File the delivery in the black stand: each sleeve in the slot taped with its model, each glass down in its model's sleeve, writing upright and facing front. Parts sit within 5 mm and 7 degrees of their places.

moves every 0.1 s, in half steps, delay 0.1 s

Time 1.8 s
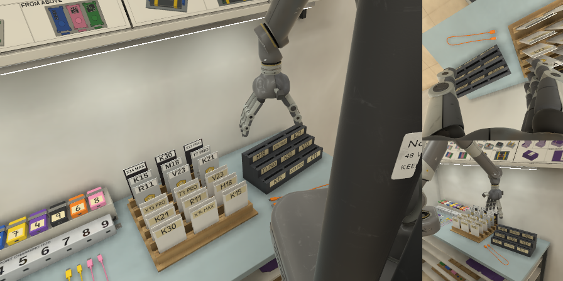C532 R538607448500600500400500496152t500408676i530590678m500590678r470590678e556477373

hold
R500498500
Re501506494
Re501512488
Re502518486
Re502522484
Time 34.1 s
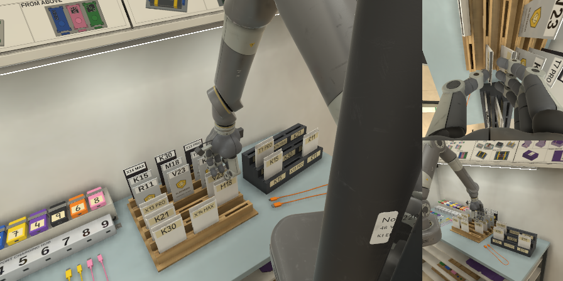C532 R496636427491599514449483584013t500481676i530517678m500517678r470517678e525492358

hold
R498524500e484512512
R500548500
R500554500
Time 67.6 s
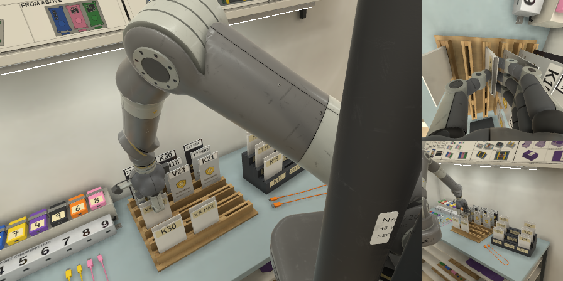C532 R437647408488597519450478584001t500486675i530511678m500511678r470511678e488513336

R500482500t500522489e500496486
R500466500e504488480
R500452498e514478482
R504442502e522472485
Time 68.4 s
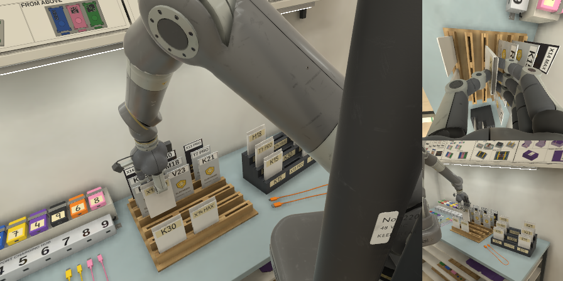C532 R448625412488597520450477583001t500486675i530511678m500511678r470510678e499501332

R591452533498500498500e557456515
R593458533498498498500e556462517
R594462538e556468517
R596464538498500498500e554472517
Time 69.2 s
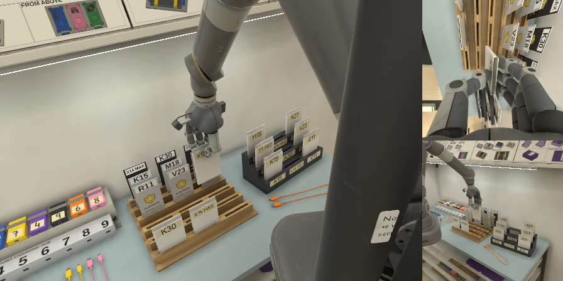C532 R488610427489598518448479583001t500486675i530511678m500511678r470510678e524486339

R596474540e538490519
R598476542498500498500e534492518
R598476542e530496520
R595478544498500498500
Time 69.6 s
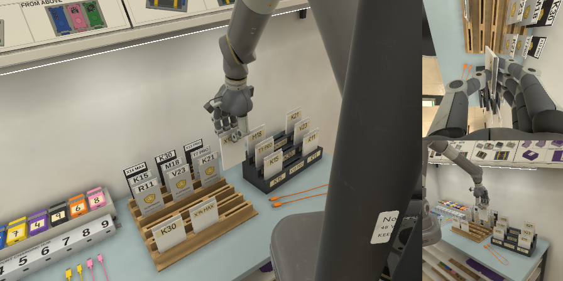C532 R510604437489598517447480582001t500486675i530511678m500511678r470510678e532484343

R593478546498498500500
R595482548
R594484552500500498500
R592488554
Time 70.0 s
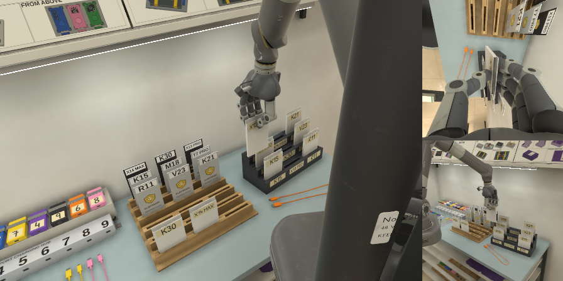C532 R531600447489598516446481582001t500486675i530511678m500511678r470510678e537484350

R590494557500498498500
R589500559e501524559
R590510557e502528565
R582520554500500500500e510530566
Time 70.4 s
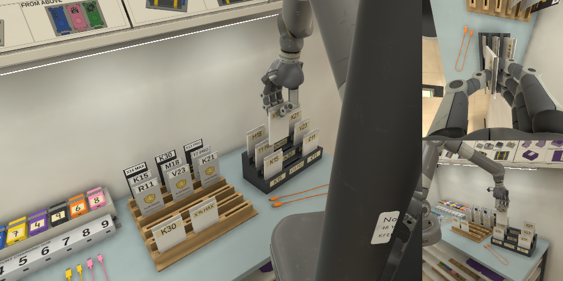C532 R554601462490598515445482582001t500486675i530511678m500511678r470510678e538490363

R569534547e513532562
R552548535502498500500e510530554
R532560518
R516570504
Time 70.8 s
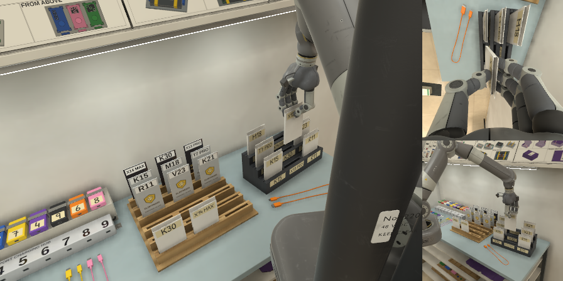C532 R563611468489598514444482581001t500486675i530511678m500511678r470510678e540497376

R507576495500500498500
R501576494500498498500
R498568500
R495554505502500500500
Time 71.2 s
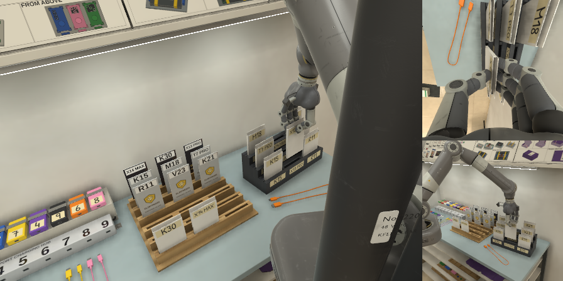C532 R564629468490599514443483580001t500486675i530511678m500511678r470510678e540502383

R497530506
hold
hold
hold
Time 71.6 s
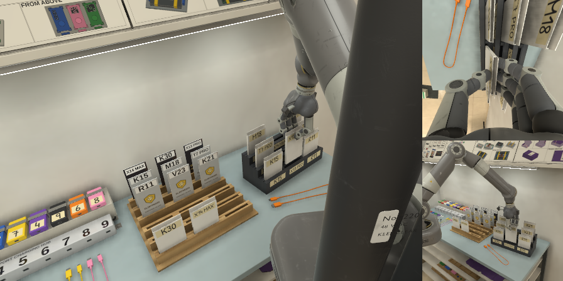C532 R564631468490598515443482580001t500486675i530511678m500511678r470510678e540504385

R498510502502498502500e499506506
R498522502502498504500
R502532502
R502536500
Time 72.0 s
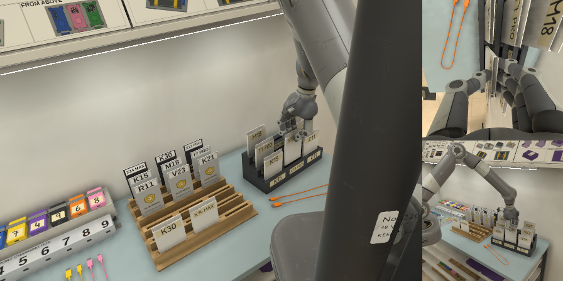C532 R564635469488598515443481580001t500486675i530511678m500511678r470510678e541506387

R500542500
R498546500
R500538500
R502524500
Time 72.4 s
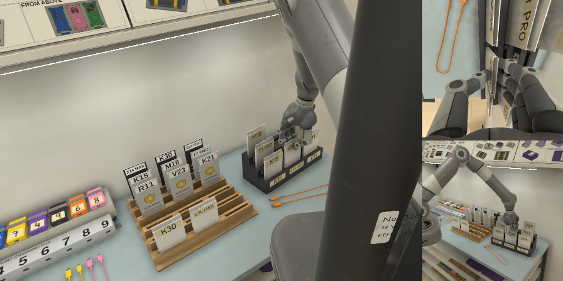C532 R564645469488598515443481580001t500486675i530511678m500511678r470510678e542510392

R500510498
hold
hold
hold
R500500500t500517492i500491496m500491496r500491496
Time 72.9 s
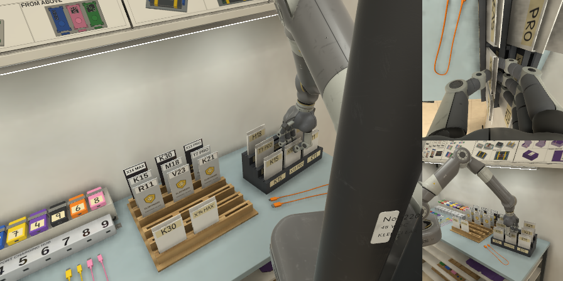C532 R564646469488598515443481580002t500486676i530511678m500511678r470511678e542511392

Rt500506498i500497499m500497499r500497499
Rt500499500i500501500m500501500r500501500
Rt500498500i500502500m500502500r500502500
Rt500497500i500503500m500503500r500503500
Rt500497500i500504500m500503500r500503500
Ri500503500m500503500
Rm500503500r500503500
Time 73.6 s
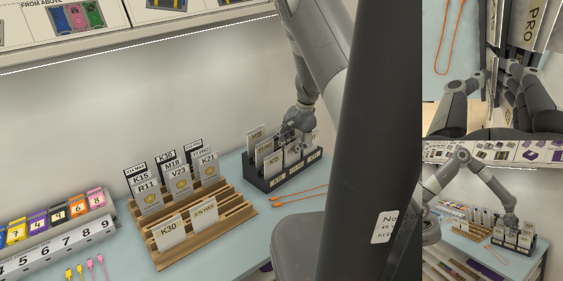C532 R564646469488598515443481580011t500481676i530516678m500515678r470515678e542511392

Ri500501500
Ri500501500
R500498500
R500484500
R500466500
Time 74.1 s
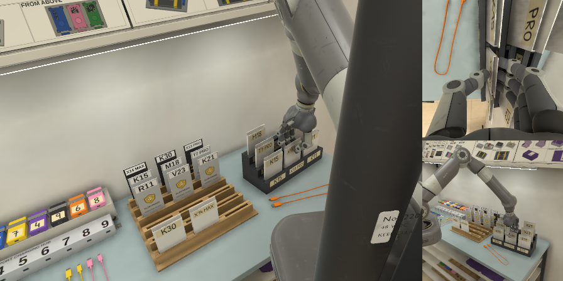C532 R564643469488598515443481580013t500481676i530517678m500517678r470517678e542510391

R500450500
R496442498e491476473
R484444484e484470464
R466452468
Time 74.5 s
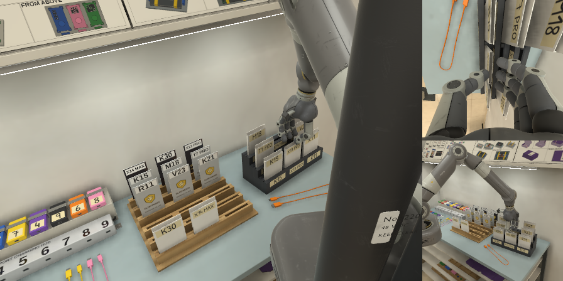C532 R561631466488598516443480580013t500481676i530517678m500517678r470517678e540504385

R447460453
R432470443498502500500
R423478438
R417486434
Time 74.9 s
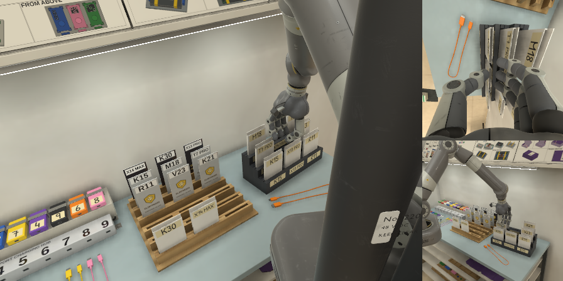C532 R546625454488598516444480580013t500481676i530517678m500517678r470517678e536495371

R415492433498502498500e470474436
R415496433e467480440
R413500435498502500500e475482443
R415502435e478486447
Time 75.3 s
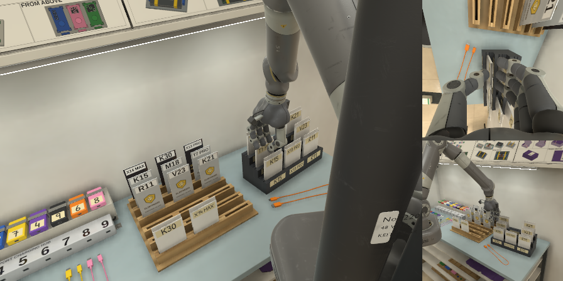C532 R526624439489598515445481581013t500481676i530517678m500517678r470517678e530490357

R417504435
R415506435498502500500
R413508435
R413508435
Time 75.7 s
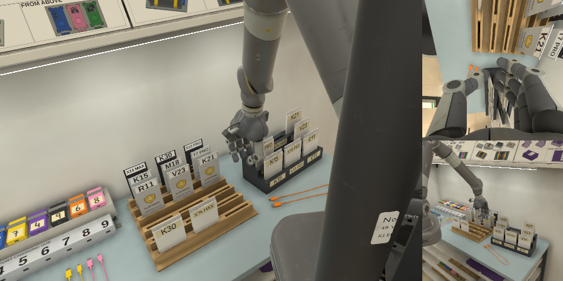C532 R510626426490598515446482582013t500481676i530517678m500517678r470517678e525488346

R415508435500502500500
R415510435e467504454
R413510435
R413512435498502500500
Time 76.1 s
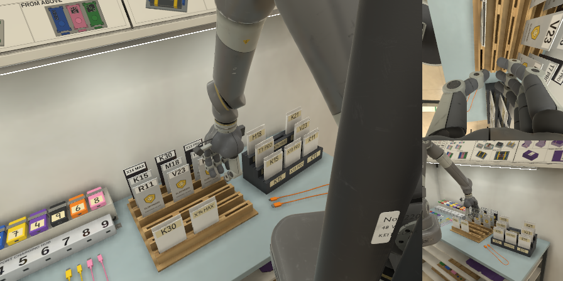C532 R488628409490598515447482583013t500481676i530517678m500517678r470517678e518488336

R415512437
R415514437500502500500
R415514437
R415514439e459524455
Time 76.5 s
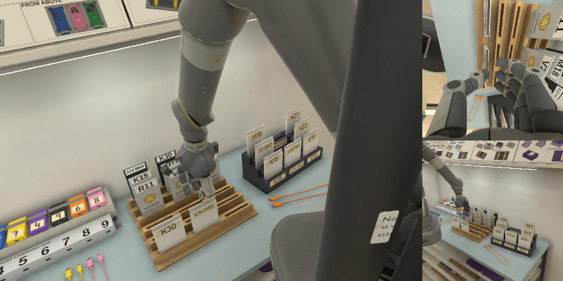C532 R471631397491598515448482584013t500481676i530517678m500517678r470517678e510492326

R418516444498502500500
R424518448
R437518458
R453514470500500502500
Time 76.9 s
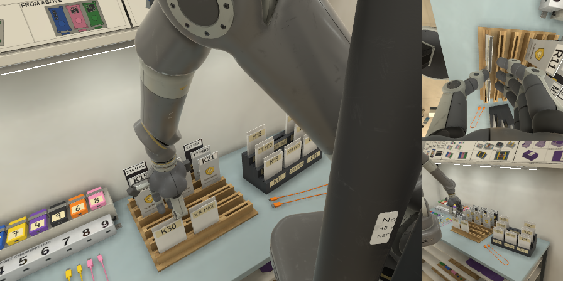C532 R453635385492599515449483584013t500481676i530517678m500517678r470517678e501498318

R476508483
hold
hold
hold
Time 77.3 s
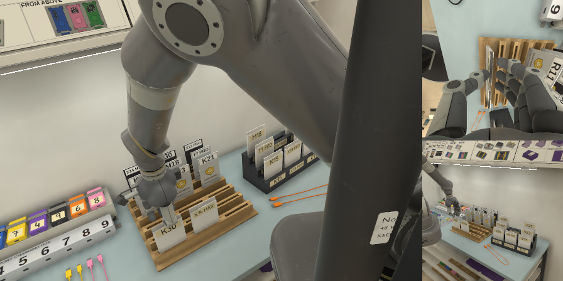C532 R451636384491599515449483585013t500481676i530517678m500517678r470517678e500499317

hold
hold
R500524502
R500548502
R498552500
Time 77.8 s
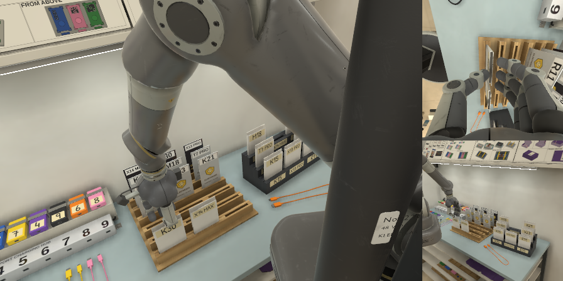C532 R451641384491599514449483584013t500481676i530517678m500517678r470517678e497501319

R500542500
R502522500
hold
hold
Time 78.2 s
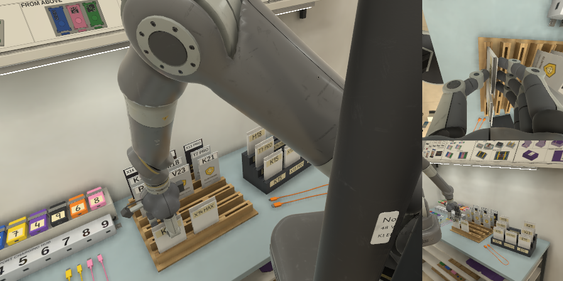C532 R451647384491599514449483584013t500481676i530517678m500517678r470517678e494504321

hold
Rt500505500i500496500m500495500r500495500
Ri500495500m500494500
Rt500506500i500495500m500494500r500494500
Rt500506500i500495500m500494500r500494500
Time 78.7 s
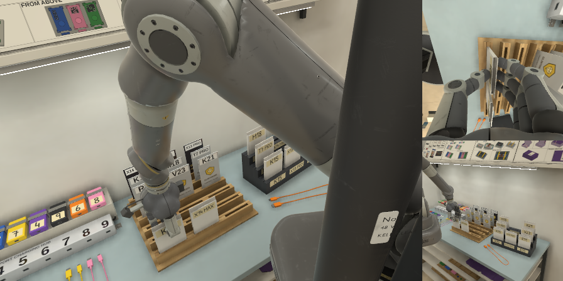C532 R451647384491599514449483584005t500484676i530513678m500513679r470513678e494504321

Rt500502499i500499499m500498499r500499499
Rt500509496i500496498m500495498r500495498
Rt500518491i500492496m500491495r500491495
Rt500523488i500488495m500487494r500488495
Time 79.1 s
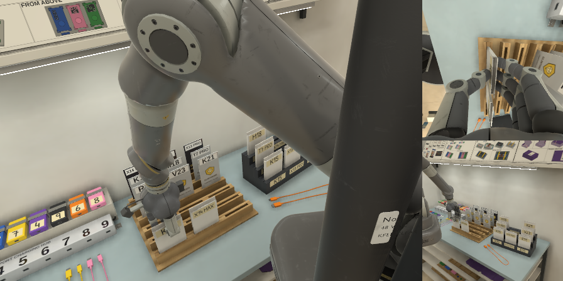C532 R451647384491599514449483584003t500486676i530512678m500512679r470511678e494504321

R500498500r500488495
R500484500e504496486
R500466500
R500450498
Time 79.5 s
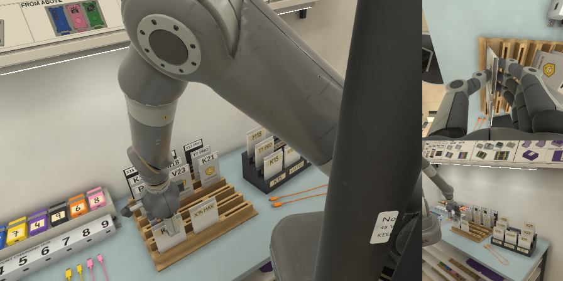C532 R451644384491599514449483584001t500487676i530511678m500511678r470511678e496503319

R502440500
R500426498
R498414496e553460492
R504406500e569450514
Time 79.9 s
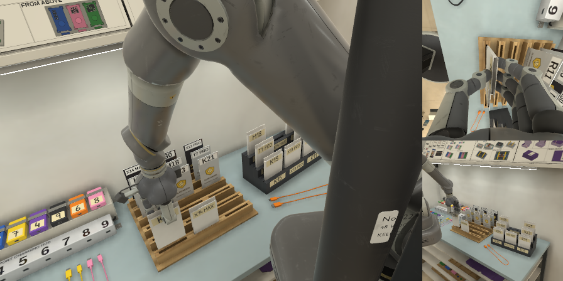C532 R451630383491599515449483584001t500487676i530511678m500511678r470511678e506495316

R513404508498500498500e579450528
R526408517e584454534
R539414527500498498500e581462528
R556424537e574468519
